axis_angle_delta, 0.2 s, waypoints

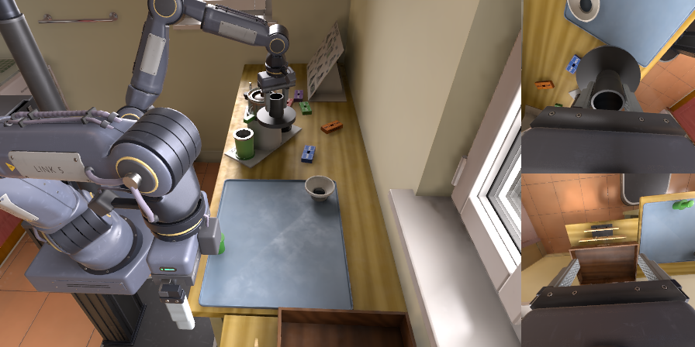R 389 -419 478, 0 0 -100, 0 100 0, 110. L 474 350 311, -4 7 -100, -91 -41 0, 49. Base. Camera 519 -694 909, -8 76 -65, 100 7 -5

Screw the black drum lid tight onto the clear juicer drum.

right position: 0.0 0.0 0.0; rotation: -0.90 -0.43 0.04 0.1
left position: -1.2 4.6 1.4; rotation: 0.03 0.05 1.00 9.5; gripper: 3.9
base: 0.0 0.0 0.0
